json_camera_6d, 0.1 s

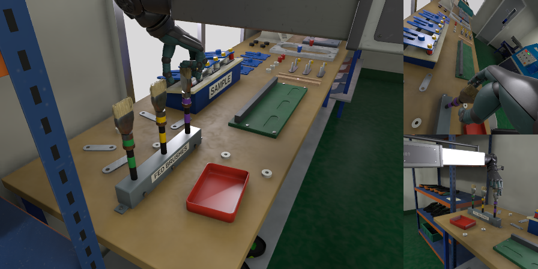R -45 -148 727, 0 85 53, 84 -29 46, 57, tips 15 11 122, 24 84 123, 6 84 123, -9 32 78, -18 32 70. Camera 480, 0 -85 -53
{"arm": {"position": [-0.045, -0.148, 0.727], "rotation": [-0.542, -0.447, 0.711, 0.840, -0.289, 0.459], "gripper": 0.057, "thumb": [0.015, 0.011, 0.122], "index": [0.024, 0.084, 0.123], "middle": [0.006, 0.084, 0.123], "ring": [-0.009, 0.032, 0.078], "little": [-0.018, 0.032, 0.070]}}

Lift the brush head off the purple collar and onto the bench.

{"arm": {"position": [-0.040, -0.147, 0.725], "rotation": [-0.543, -0.447, 0.711, 0.840, -0.289, 0.459], "gripper": 0.052, "thumb": [0.015, 0.015, 0.122], "index": [0.024, 0.081, 0.123], "middle": [0.006, 0.078, 0.123], "ring": [-0.009, 0.031, 0.077], "little": [-0.018, 0.032, 0.070]}}
